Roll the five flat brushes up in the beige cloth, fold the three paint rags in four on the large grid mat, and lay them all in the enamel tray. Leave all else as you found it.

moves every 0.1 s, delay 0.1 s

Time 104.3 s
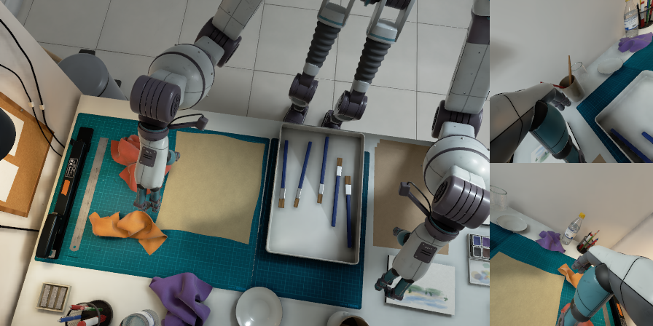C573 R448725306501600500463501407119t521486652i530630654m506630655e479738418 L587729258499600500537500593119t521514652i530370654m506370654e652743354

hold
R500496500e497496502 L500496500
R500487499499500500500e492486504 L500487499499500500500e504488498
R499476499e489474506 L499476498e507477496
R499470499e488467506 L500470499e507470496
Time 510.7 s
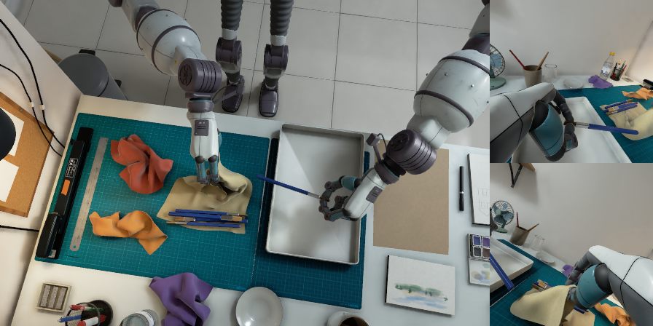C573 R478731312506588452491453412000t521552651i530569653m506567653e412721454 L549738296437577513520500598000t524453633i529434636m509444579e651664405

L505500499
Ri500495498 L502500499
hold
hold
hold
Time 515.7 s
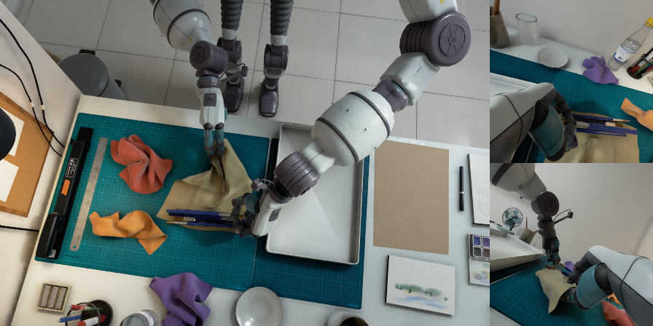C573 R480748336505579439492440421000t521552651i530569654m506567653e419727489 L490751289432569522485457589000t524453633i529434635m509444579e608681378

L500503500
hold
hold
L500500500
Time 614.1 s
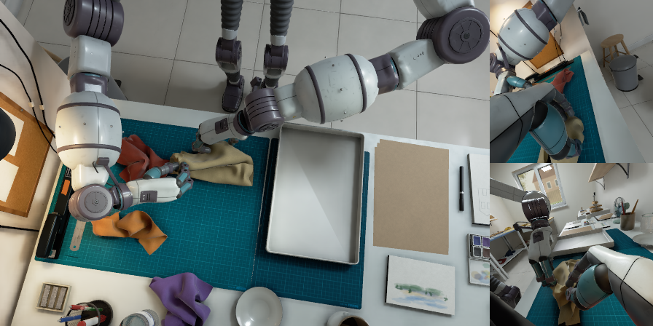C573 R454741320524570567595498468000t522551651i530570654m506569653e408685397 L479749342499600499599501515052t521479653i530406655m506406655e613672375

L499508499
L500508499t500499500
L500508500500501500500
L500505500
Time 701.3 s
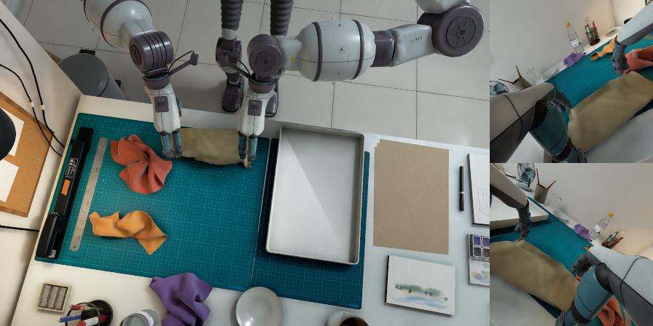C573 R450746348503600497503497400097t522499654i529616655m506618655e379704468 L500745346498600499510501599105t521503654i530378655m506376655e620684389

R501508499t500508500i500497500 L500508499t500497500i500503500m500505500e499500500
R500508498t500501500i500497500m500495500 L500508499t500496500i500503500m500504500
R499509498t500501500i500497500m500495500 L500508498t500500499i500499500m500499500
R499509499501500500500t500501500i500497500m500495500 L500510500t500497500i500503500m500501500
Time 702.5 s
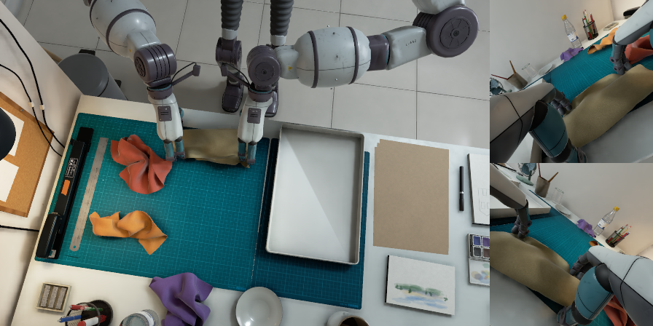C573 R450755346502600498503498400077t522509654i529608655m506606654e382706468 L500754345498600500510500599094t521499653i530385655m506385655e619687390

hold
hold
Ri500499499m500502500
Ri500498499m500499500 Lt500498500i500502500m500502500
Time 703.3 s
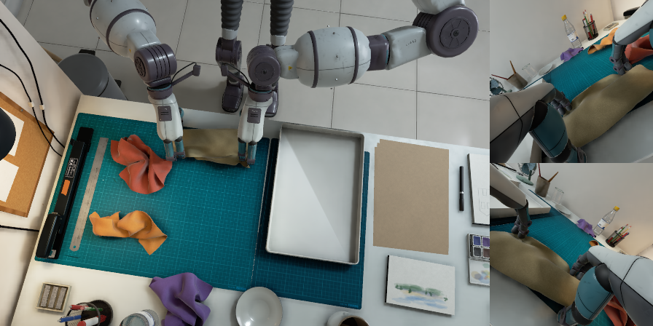C573 R450755346502600499503499400077t522509653i530606654m506606654e382706468 L500754345498600500510501599092t522498653i530385655m506385655e619687390

Ri500498500 Lm500505500
Rt499504500i500496500m500496500 Lt500495500i500504500m500505500
R500502502t500504500m500499500 Li500504500m500504500
Rt499500500i500499501 L500500501t500496500i500504500m500505500
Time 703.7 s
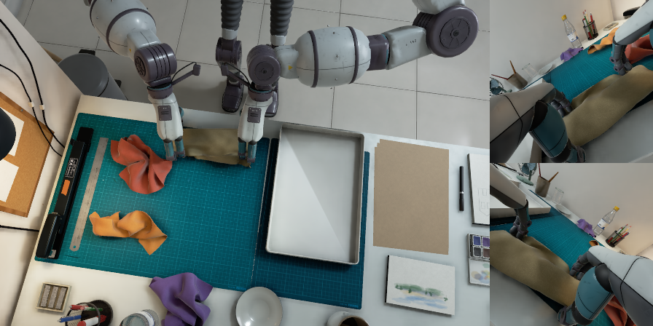C573 R450755347502600499503499400072t521512653i530604654m506605654e381706468 L500754346498600500510501599082t522493653i530390655m506391654e619687391

R500501502t500501500i500497501m500497501 Lt500497500i500504500
Rt500504500i500495500m500495501 Lt500497500i500501500m500501500
R500502502t500504500i500496500 L500500500501500499500t499500500m500501500
Rt500504500i500496500m500495500 Lt500497500i500503500m500504500
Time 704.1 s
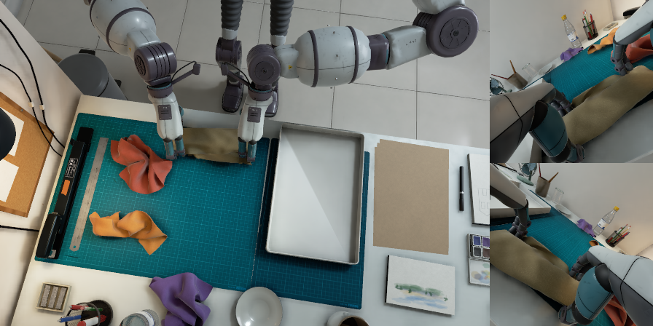C573 R450755347502600499503498400067t522515653i530602655m506603655e381706468 L500754346498600500510500599075t522489653i530394655m506394654e619687391

R500502502t500501500i500498500m500499500 L500500501t500496500i500504500m500505500
Rt500506500i500495500m500497500 Lt500495500i500504500m500505500
R500502502t500510499i500492499m500496499 Lt500495500i500504500m500505500
R500502502t500511499i500491499m500495499 Lt500496500i500505500m500505500
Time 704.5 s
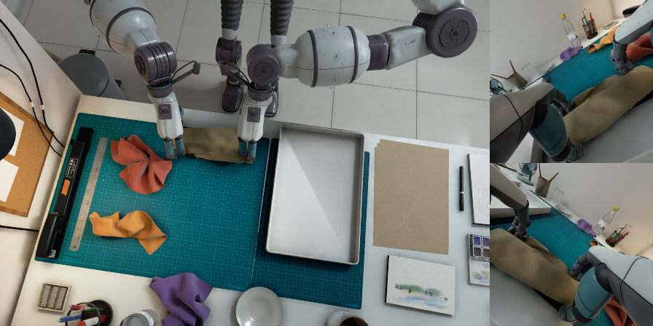C573 R450755347502600498503498400061t522519653i530599655m506602654e381706469 L500754346499600500510500599067t521485653i530397655m506398655e619687390

Rt500510498i500491499m500494499 L500500500t500496500
R500501502t500507499i500492499m500494500 L500500501t500496500i500505500m500505500
Rt500505499m500495500 Li500504500
R500501502501500500500t500504500i500494500m500495500 L500499501t500497500m500502500
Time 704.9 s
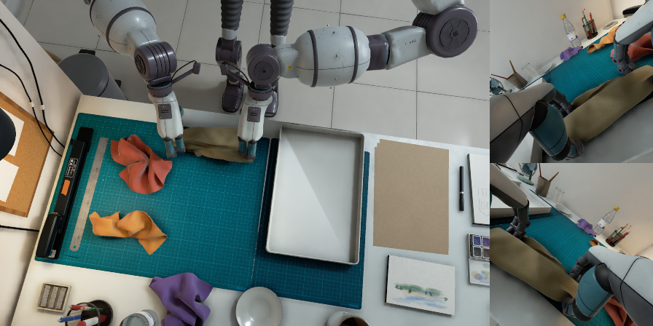C573 R450755348502600499503499400041t522530652i529591654m506594653e381706469 L500754347499600501510500599057t522481653i529403655m506404655e619687390

R500500501t500502500i500496500e497497496 Lt500492499i500506499m500503499
R500499501501500500500i500496500m500497500e497497496 L500498500501500500500t501488499i500508499m500504499
R500498500t500500501m500498501 L500498500t501489499i500508499m500505499
R500497500501500500500t500499501 L500497500t500492499i500507499m500505500e501496497
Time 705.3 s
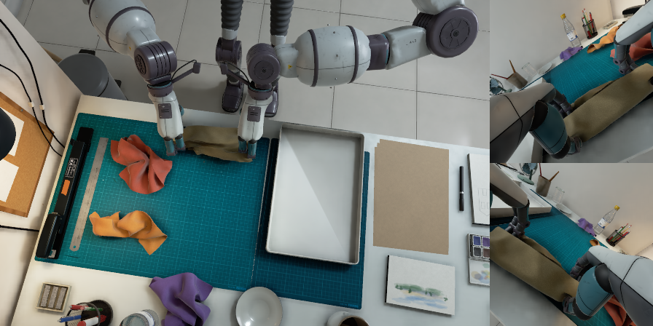C573 R450755348502600500503500400035t522532652i529587654m506590653e380705468 L500754347499600501510499599043t522472652i529409654m506408654e619687390

Lt500493499i500506499m500505500
R500498500m500498500 L500498500i500505499m500504500
Rt500499500i500500501 Lt500497500i500504500
Lt500499500i500502500
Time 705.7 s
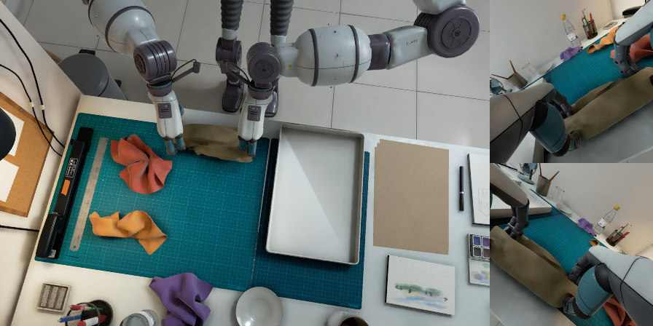C573 R451754348502600500503500400035t521531653i529586654m506588654e380705468 L500753347499600501510499599032t522466652i529415653m506413654e619686390

Lt500502501i500500501m500501501
hold
Lt500502501
Lm500502500
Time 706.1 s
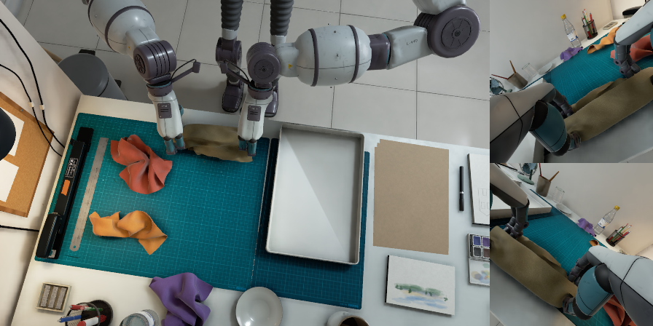C573 R450754348502600500503500400035t521531653i529586655m506588654e380705468 L500753347499600501510499599032t522468653i529415654m506414654e619686390

hold
hold
Rt500499501
hold
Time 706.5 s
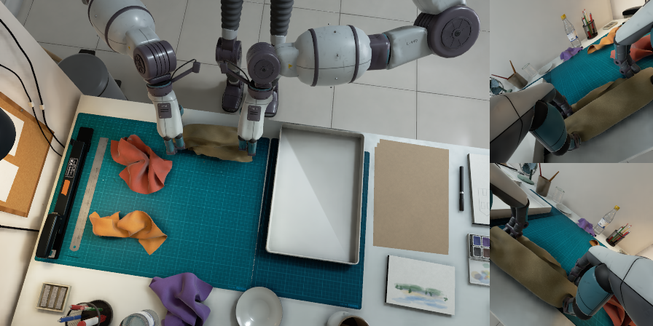C573 R450754348502600500503500400035t521531653i529586655m506588654e380705468 L500753347499600501510499599032t522468653i529415654m506416654e619686390

hold
Rt500501500
Ri500499500
Rm500499501
hold
Rm500499500 Lt500501500m500499500
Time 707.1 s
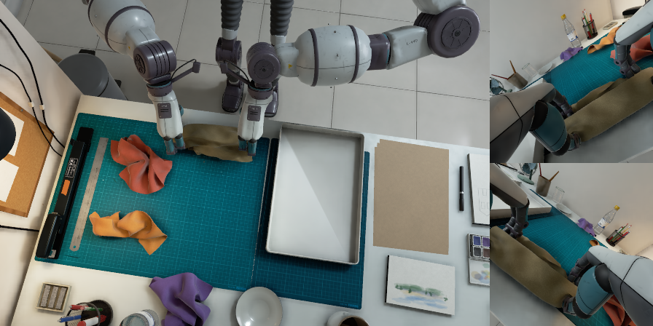C573 R450754348502600500503500400035t521530653i529585655m506587654e380705468 L500753347499600501510499599032t522468653i529415654m506416654e619686390

R500499500t500501500m500498500 L500499500t499500500
hold
R500498500t500502500i500498500 L500498500t500498500m500502500
R500499500501500500500i500499500 Lt500499500i500499500m499500500
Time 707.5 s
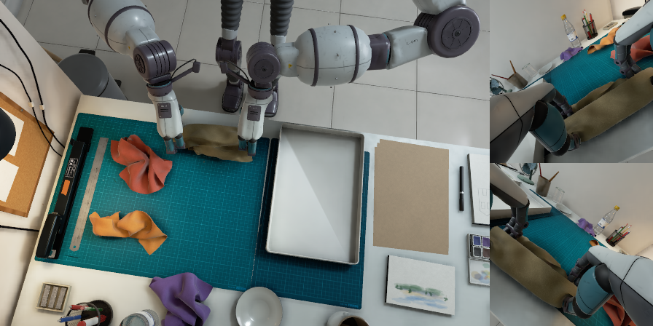C573 R450753348502600500503500400034t521531653i529585655m506586655e380705468 L500752347499600501510499599033t521469653i529415654m506415654e619686389

R500498500t500506499i500496499m500498499 L500498500t501495499i500502500m500501500
Rt501510498i500494499m500496499 Lt501491498i500505499m500502499
Rt501512497i500492498m500495498 Lt501489498i500507499m500504499
Li500506499
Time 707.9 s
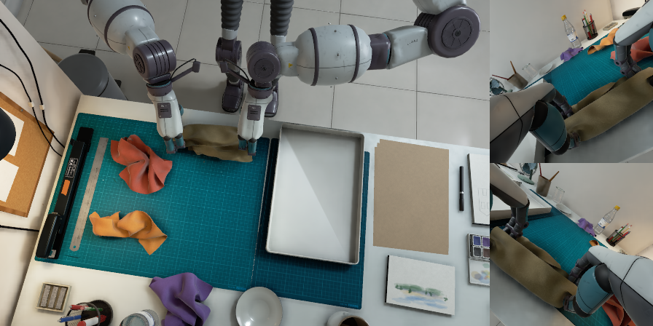C573 R451753348502600501503501400025t522536653i529581654m506583654e380705467 L500752347499600501510499599027t522464652i529417654m506417654e619686389

Rt500506498i500496499m500497499 Lt500496499i500504499
R500500500499500500500t500503500 Lt500500501i500501500
L500500500499500500500t500501500i500501500
Rt500502500i500498500m500498500
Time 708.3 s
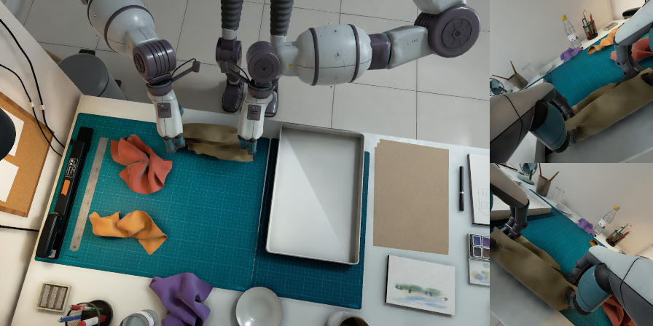C573 R451753348502600501503501400011t522545650i529575653m506579653e380705467 L500752347499600501510499599018t522459652i529421653m506420653e619686389

Lt500498500i500502500m500502501
Rt500502499i500498500m500498500 Lt500497499i500503499m500502500
R500499500t500502500i500498500 L500500500t500496500
Rm500498500 Lt500495499i500504499m500502499
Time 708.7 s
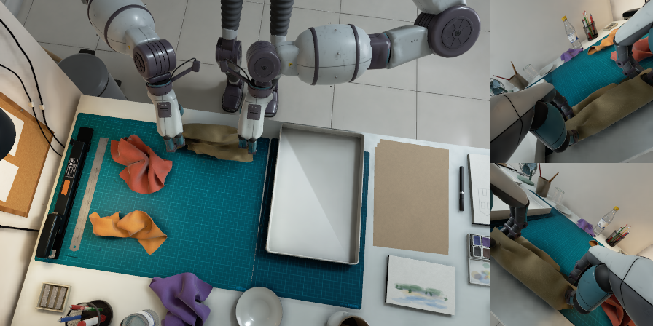C573 R451753348502600500503500400008t522547650i529573653m506577653e380705468 L500751347499600500510500599017t522459652i529421654m506421654e619686390

Rt500502500 Lt500497500i500503500m500501500
Rt500502500i500498500m500498501 Lt500499500i500501500
Rt500503499m500498500 Li500501500
Ri500497499 Li500502500m500501500
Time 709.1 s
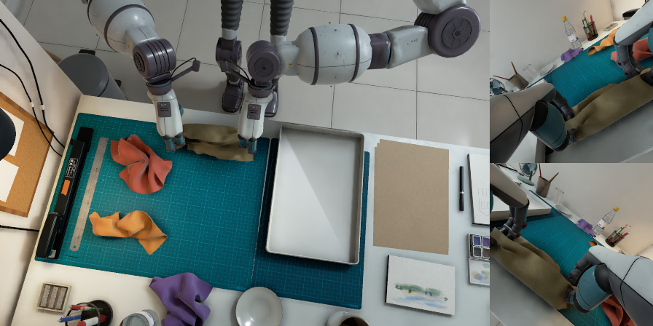C573 R451752348502600500503500400004t523548651i529572653m506575653e380705468 L500751347499600500510500599014t522457652i529423654m506423654e619686390

Rt500503499i500497499m500498499
Rt500502500m500498500 Lt500499500
hold
hold
